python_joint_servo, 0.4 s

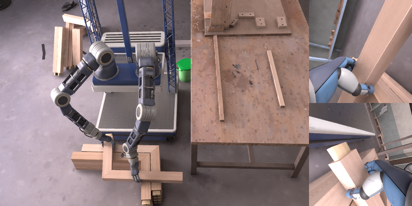R joints 51 110 12 90 -113 -19 -45, 435 -176 170, 24 4 -97, -15 99 0, 56, tips 13 5 104, 17 73 105, 3 73 105, -10 74 102. L joints 5 113 27 71 27 -53 -57, 666 60 171, 0 28 -96, -100 0 0, 56, tips 12 -7 105, 18 -75 105, 3 -75 105, -10 -76 102. Torso joints 280. Camera 1668 393 2042, -65 -11 -75, -7 99 -8
right.servo_j([0.884, 1.919, 0.203, 1.572, -1.972, -0.327, -0.790])
right.gripper.move(0.056)
right.move_thumb(0.013, 0.005, 0.104)
right.move_index(0.017, 0.073, 0.105)
right.move_middle(0.003, 0.073, 0.105)
right.move_ring(-0.010, 0.074, 0.102)
left.servo_j([0.096, 1.975, 0.473, 1.233, 0.464, -0.921, -0.986])
left.gripper.move(0.056)
left.move_thumb(0.012, -0.007, 0.105)
left.move_index(0.018, -0.075, 0.105)
left.move_middle(0.003, -0.075, 0.105)
left.move_ring(-0.010, -0.076, 0.102)
torso.move(0.280)

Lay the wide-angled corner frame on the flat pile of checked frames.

right.servo_j([0.882, 1.921, 0.202, 1.569, -1.968, -0.327, -0.790])
right.gripper.move(0.049)
right.move_thumb(0.013, 0.004, 0.104)
right.move_index(0.017, 0.074, 0.105)
right.move_middle(0.003, 0.074, 0.105)
right.move_ring(-0.010, 0.075, 0.102)
left.servo_j([0.096, 1.977, 0.473, 1.230, 0.464, -0.919, -0.988])
left.gripper.move(0.049)
left.move_thumb(0.012, -0.006, 0.105)
left.move_index(0.018, -0.076, 0.105)
left.move_middle(0.003, -0.076, 0.105)
left.move_ring(-0.011, -0.077, 0.102)
